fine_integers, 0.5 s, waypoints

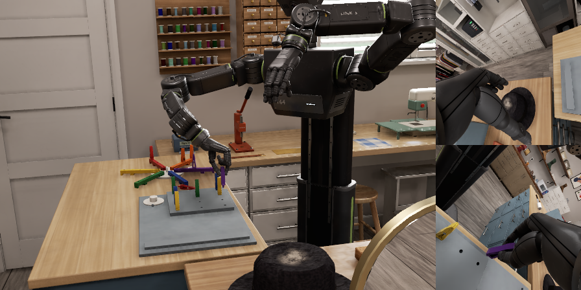R 433 -88 122, 8 22 -97, -71 69 10, 2, tips 13 28 104, 13 48 105, 6 37 57, -8 34 51, -17 33 46. L 539 185 395, 0 0 -100, -100 0 0, 81, tips 13 10 103, 18 -89 104, 3 -90 105, -11 -90 102, -24 -88 86. Base. Camera 1495 783 557, -74 -62 -24, -63 77 -4
43310,-8767,12203,-11425,27412,2671,160,1253,2838,10431,1335,4805,10533,575,3711,5697,-834,3363,5135,-1729,3290,4646,53861,18501,39469,22195,-22195,-14,8060,1264,1035,10330,1773,-8904,10425,333,-8953,10525,-1054,-9012,10210,-2366,-8787,8574,0,0,0

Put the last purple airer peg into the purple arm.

34123,-18668,16242,-8135,28461,2249,0,1341,3937,10081,1509,3609,10091,578,3717,5344,-830,3466,4830,-1771,3413,4341,53780,18373,39525,22205,-22201,-29,8060,1263,1035,10330,1774,-8904,10425,333,-8953,10525,-1054,-9011,10210,-2366,-8787,8574,5,3,-2
